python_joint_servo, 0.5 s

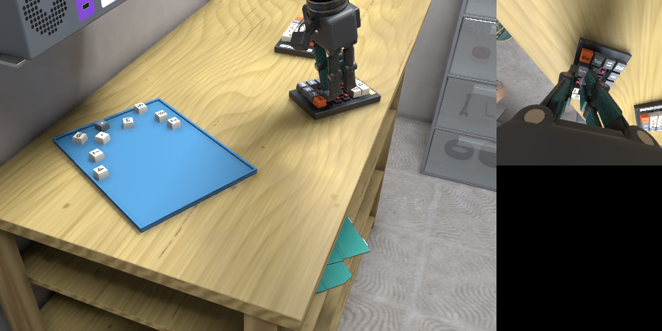R joints 128 -7 -46 106 34 -46 83, 611 -568 60, -19 -17 -97, 65 -76 0, 15. Torso joints 546. Camera 555 317 539, 19 -77 -61, -97 -25 1
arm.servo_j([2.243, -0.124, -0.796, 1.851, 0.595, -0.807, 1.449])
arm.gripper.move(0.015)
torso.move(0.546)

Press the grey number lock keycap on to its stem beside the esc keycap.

arm.servo_j([2.239, -0.121, -0.793, 1.852, 0.597, -0.802, 1.448])
arm.gripper.move(0.030)
